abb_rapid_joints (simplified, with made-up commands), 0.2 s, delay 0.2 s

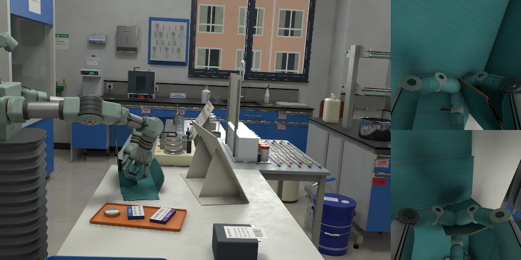R joints 95 8 -124 48 -76 99 32, 569 -88 891, -32 12 -94, -78 52 34, 0, tips 0 -7 131, 6 2 131, -9 7 133. L joints 84 22 -101 60 -90 91 -121, 559 102 852, -26 -32 -91, -54 -73 41, 4, tips 0 18 136, 8 3 131, -3 0 130. Torso joints 357. Base. Camera 479 -1685 1389, 21 96 -17, 98 -21 5
T_ROB_R: MoveAbsJ [95.3,7.8,-124.1,47.9,-76.1,98.7,32.2], v10, fine, tool0;
T_ROB_R: g_MoveTo 0.4;
T_ROB_R: Set_thumb [0.0,-7.2,130.7];
T_ROB_R: Set_index [5.8,2.0,131.3];
T_ROB_R: Set_middle [-9.0,6.8,132.9];
T_ROB_L: MoveAbsJ [83.9,21.6,-101.2,60.0,-90.3,91.4,-121.3], v10, fine, tool0;
T_ROB_L: g_MoveTo 4.0;
T_ROB_L: Set_thumb [0.0,18.1,136.1];
T_ROB_L: Set_index [8.1,2.5,130.6];
T_ROB_L: Set_middle [-3.4,0.2,129.8];
Set_torso [356.8];
Set_base [0.0,0.0,0.0];

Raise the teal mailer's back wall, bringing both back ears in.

T_ROB_R: MoveAbsJ [94.9,8.0,-124.1,48.2,-76.2,98.0,32.6], v20, fine, tool0;
T_ROB_R: g_MoveTo 5.8;
T_ROB_R: Set_thumb [0.0,5.2,121.0];
T_ROB_R: Set_index [-12.1,-4.0,117.3];
T_ROB_R: Set_middle [12.0,-9.6,111.0];
T_ROB_L: MoveAbsJ [85.2,22.7,-101.1,61.9,-90.1,92.6,-121.4], v40, fine, tool0;
T_ROB_L: g_MoveTo 11.5;
T_ROB_L: Set_thumb [0.0,20.6,135.4];
T_ROB_L: Set_index [10.8,0.1,130.1];
T_ROB_L: Set_middle [-10.4,-1.6,129.2];
Set_base [-0.1,0.1,0.0];
